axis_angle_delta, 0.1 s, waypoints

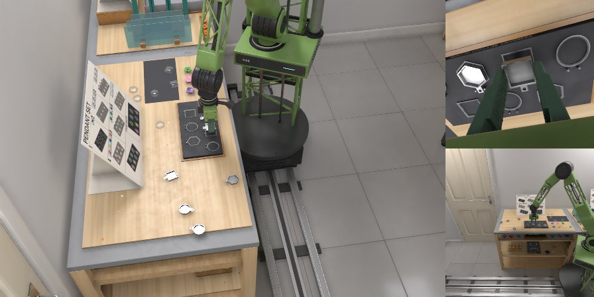R 701 -42 51, 0 0 -100, 89 46 0, 35. Base. Camera 1859 461 1359, -61 -24 -75, -34 94 -3

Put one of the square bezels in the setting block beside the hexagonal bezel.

position: 0.0 0.0 -1.0; rotation: 0.10 0.32 0.94 0.5; gripper: 3.3
base: 0.0 0.0 0.0
